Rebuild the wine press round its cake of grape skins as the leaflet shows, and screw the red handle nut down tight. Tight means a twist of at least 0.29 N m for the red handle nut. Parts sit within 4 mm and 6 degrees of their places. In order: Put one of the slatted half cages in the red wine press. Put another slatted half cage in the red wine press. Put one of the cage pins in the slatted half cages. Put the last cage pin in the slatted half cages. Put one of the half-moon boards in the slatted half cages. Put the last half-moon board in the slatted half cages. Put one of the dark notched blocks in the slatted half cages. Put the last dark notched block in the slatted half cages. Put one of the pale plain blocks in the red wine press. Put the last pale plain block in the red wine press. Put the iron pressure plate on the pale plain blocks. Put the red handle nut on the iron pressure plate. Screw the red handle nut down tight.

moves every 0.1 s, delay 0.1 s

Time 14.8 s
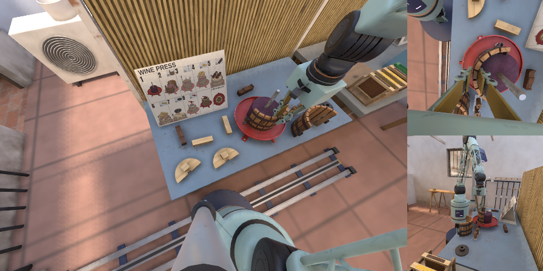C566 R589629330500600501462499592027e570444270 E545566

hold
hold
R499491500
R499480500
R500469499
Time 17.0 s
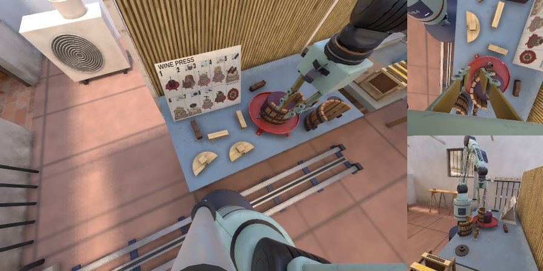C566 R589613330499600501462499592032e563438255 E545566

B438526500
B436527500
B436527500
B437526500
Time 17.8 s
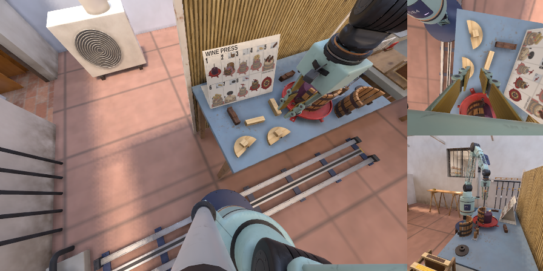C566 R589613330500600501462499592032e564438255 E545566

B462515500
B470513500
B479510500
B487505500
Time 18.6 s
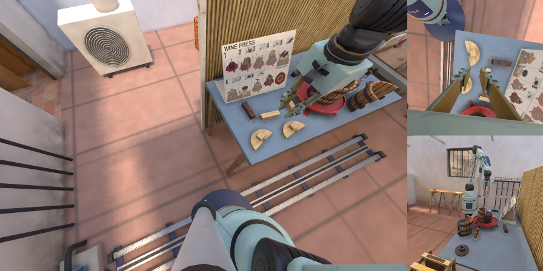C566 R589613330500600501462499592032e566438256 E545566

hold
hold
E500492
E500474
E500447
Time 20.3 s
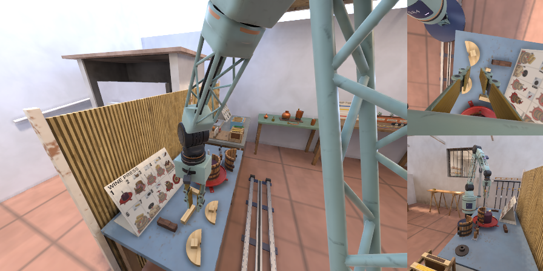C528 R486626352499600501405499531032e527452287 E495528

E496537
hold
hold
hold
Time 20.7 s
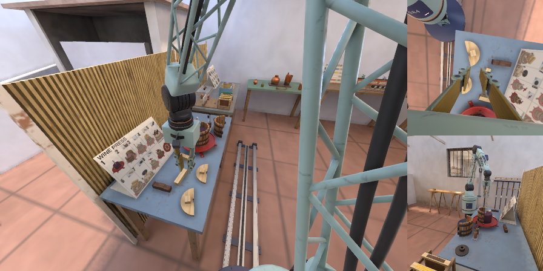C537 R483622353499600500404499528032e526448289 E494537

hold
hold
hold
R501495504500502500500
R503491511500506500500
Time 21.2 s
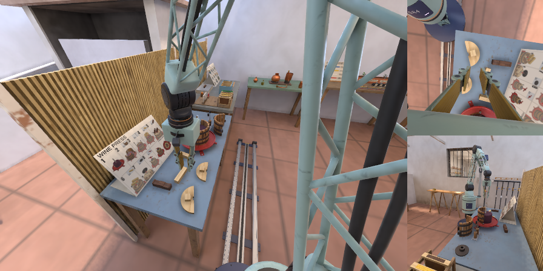C538 R483622353499600500404499528032e526448289 E494538

R508489523500513500500
R511490534500519500503
R513492542500522500503
R514495545500524499500
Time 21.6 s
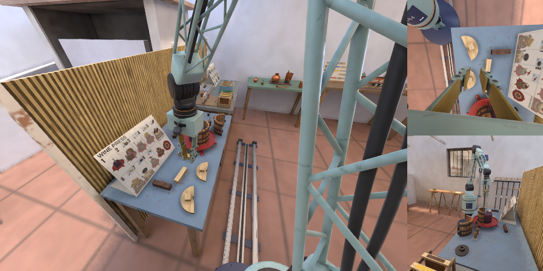C538 R487617367498600500415498552032e528449294 E494538

R514498546501525499500
R514499546501525499500
R514499546501525499500
R514500547501525498500
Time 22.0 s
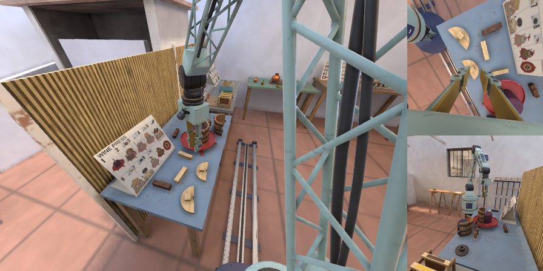C538 R493616387498600499440500580035e529453306 E494538

R515500547502525498500
R514501547502525499503
R515502546502525499500
R514503546502525499500
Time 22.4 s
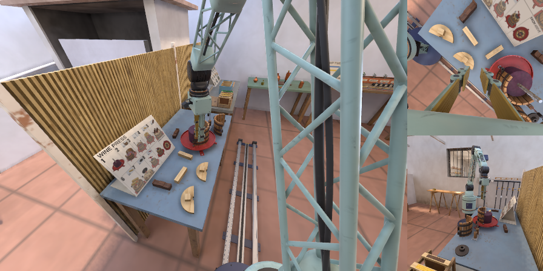C538 R499616404499600499469501595038e529458316 E494538

R514503546502525499500
R515502547502525499500
R514503547502525499500
R514504546502525499500
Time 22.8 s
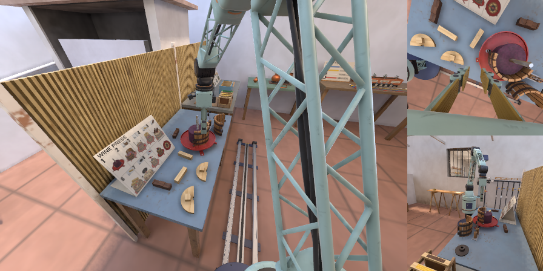C538 R506617426500600499511501599038e531467333 E494538

R514504546502525499503
R514505546502525499500
R514505546502525499500
R514506546502525499500
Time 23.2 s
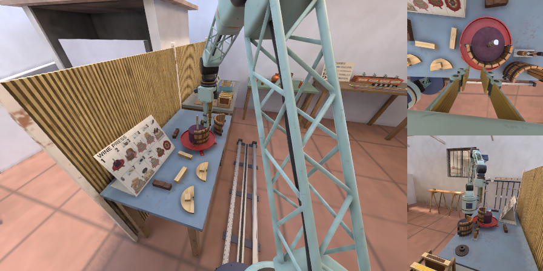C538 R512618446500600498547501588041e533477347 E494538

R514506546502525500500
R513506546502525500500
R514507546502525500500
R514508546502524499500
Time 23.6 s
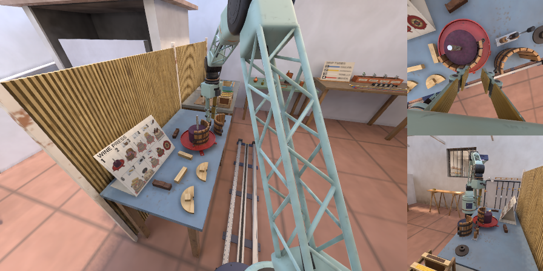C538 R518621466500600498576501564041e536489361 E494538

R514509546502524499500
R513510546502525500500
R513511544503524500500
R511512541503522500500
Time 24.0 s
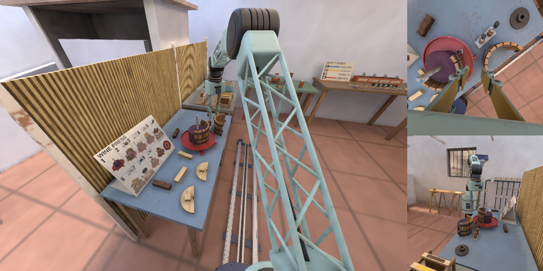C538 R524624485500600498594501533041e538505375 E494538

R509512534502518499500
R508513527502514499500
R504512517502508500500
R502510510502504500500
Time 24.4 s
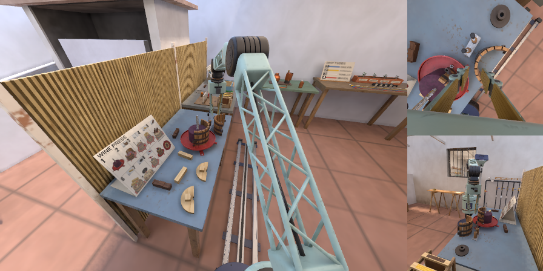C538 R528629497500600498599500512041e540518384 E494538

R500506504502502500500
hold
hold
hold
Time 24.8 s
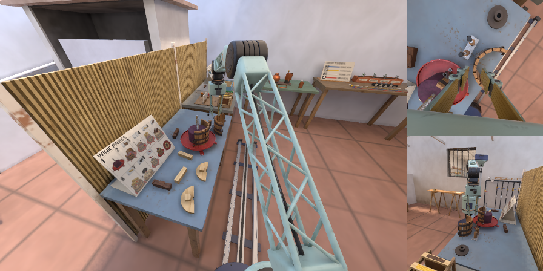C538 R528630498500600499600500510041e540519384 E494538

hold
hold
R499508500
R499516500
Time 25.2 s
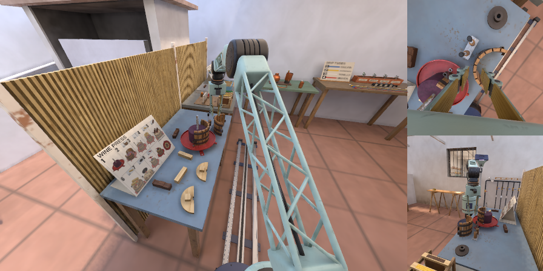C538 R528631498500600500600500510041e540519384 E494538

R499524500501499500500
R499525500
R499525500
R500525500
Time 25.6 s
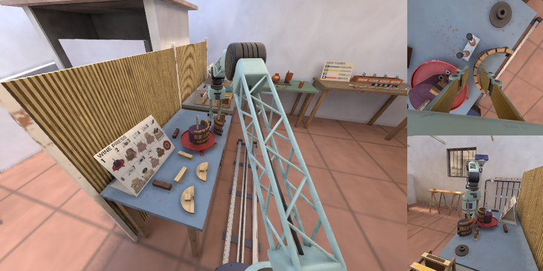C538 R527642498500600500599500511041e539522386 E494538

R500519500
R500512500
R500506500
hold
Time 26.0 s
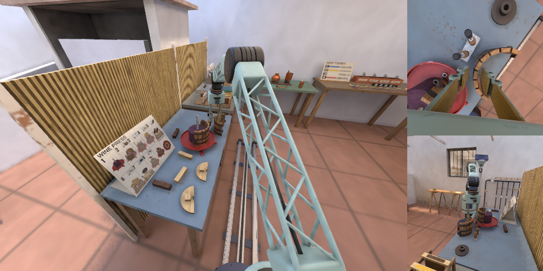C538 R527648498500600500599500511041e539524387 E494538

hold
R500499500500500500460
hold
hold
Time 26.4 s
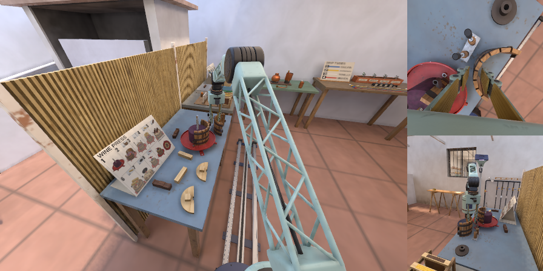C538 R527648498500600500599500511026e539524387 E494538

hold
hold
hold
hold
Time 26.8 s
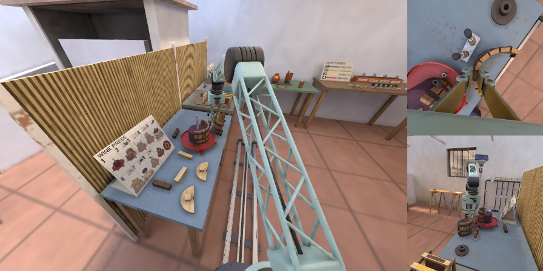C538 R527648498500600501599500511012e539524387 E494538

hold
R500493500
R500483500
R499468500
R497456499
R492445496
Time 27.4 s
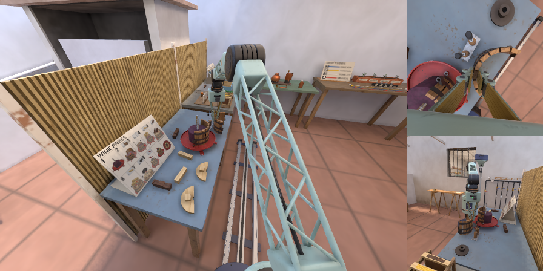C538 R527639497499600500599501511012e539519384 E494538

R488439493
R483440489
R478442487
R473444485500501499500
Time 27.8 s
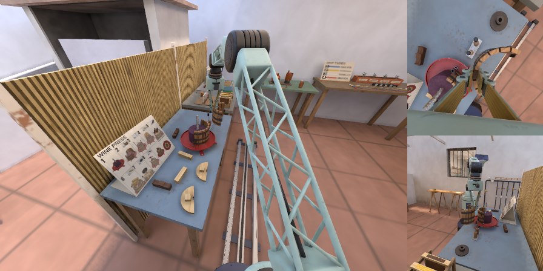C538 R521615494500600501599500511012e536508377 E494538

R470447483
R466449480
R463453478499500500500
R458459476499501500500
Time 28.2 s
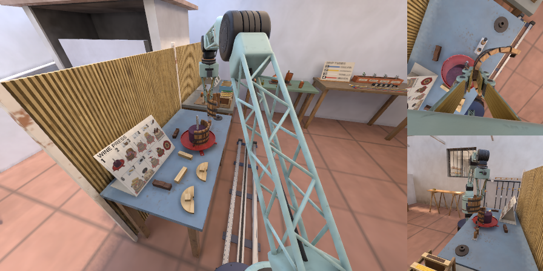C538 R508592486500600501600499510012e529499368 E494538

R455465474
R451474472
R448485470499501500500
R448504470
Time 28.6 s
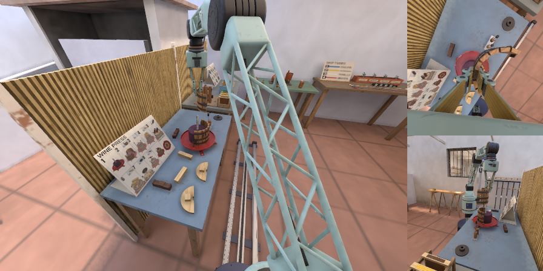C538 R488579475501600501600499508012e519492359 E494538

R453522473
R463539478500501501500
R471550483
R480557488
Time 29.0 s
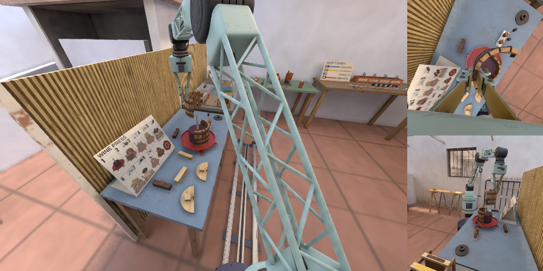C538 R469591464501600501600499507012e511490354 E494538

R487559492
R493558495
R496554497
R499545499
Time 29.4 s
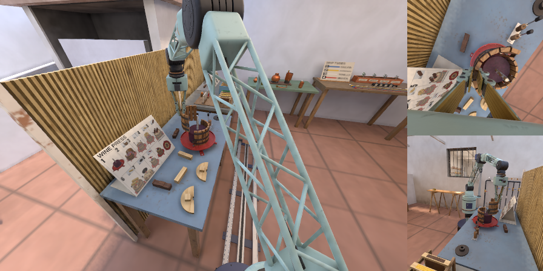C538 R464616461500600500600500507012e507495358 E494538

R500536500
R501522500
R500513500
R500505499
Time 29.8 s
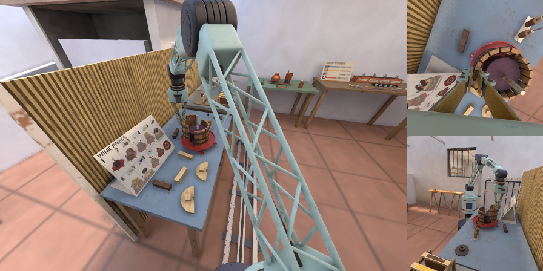C538 R464630461500600500600500507012e506499361 E494538

hold
hold
hold
hold
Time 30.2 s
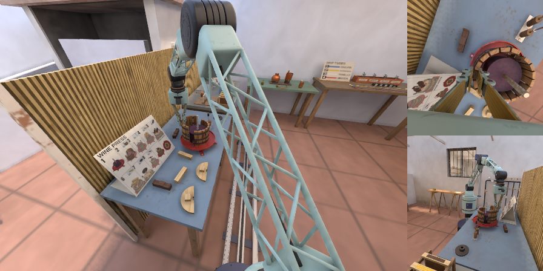C538 R464631460500600500600500507012e506499361 E494538

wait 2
R502505500
R505511499500500499500
R506514499
R507512498
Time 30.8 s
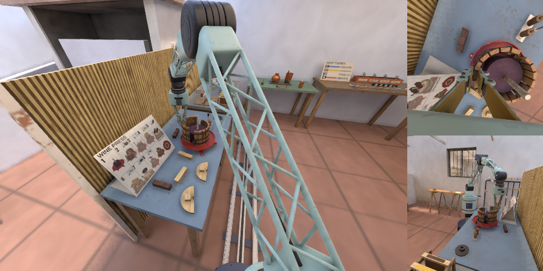C538 R465635460500600500600500507012e506500362 E494538

R508509497
R509505497
R511500497
R512500497
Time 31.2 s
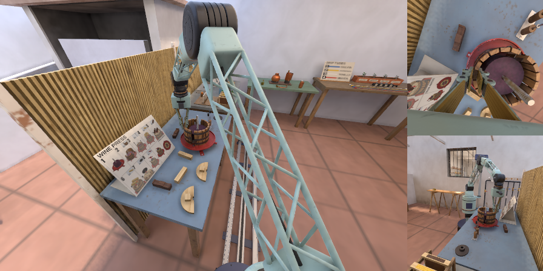C538 R468638459500600500600500507012e507499362 E494538

R510499497
R507499498
hold
R501499499
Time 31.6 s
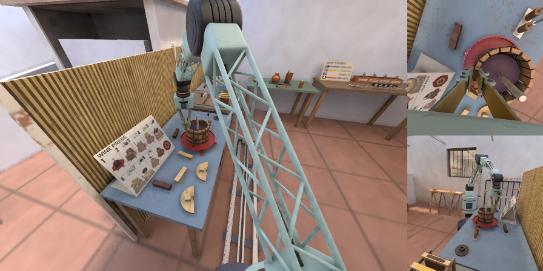C538 R472638458500600501600500507012e509497361 E494538

hold
hold
R500500500500500500519
hold
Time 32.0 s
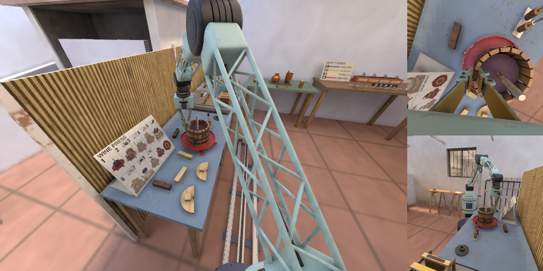C538 R472638458501600500600499507012e509497361 E494538

hold
hold
hold
hold
R500492500
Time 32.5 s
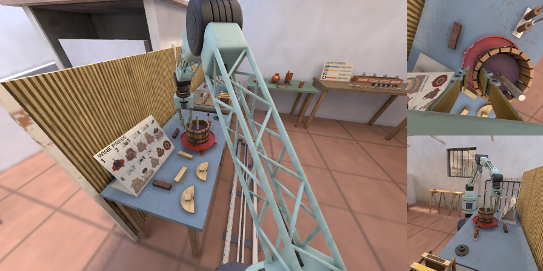C538 R472638458501600501600499507032e509497361 E494538

R500482500
R501465500
R504453500501500500500
R512444500503498500500
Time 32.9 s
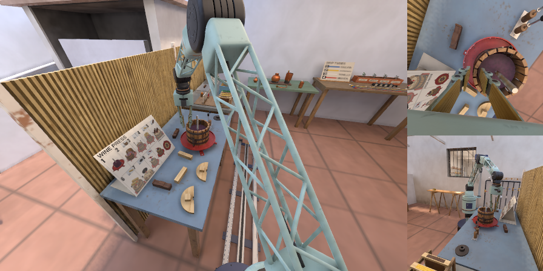C538 R473628458500600501600499507032e511492356 E494538

R521444500505496500500
R533453501508493501500
R543464500512491502500
R551479500514490503500
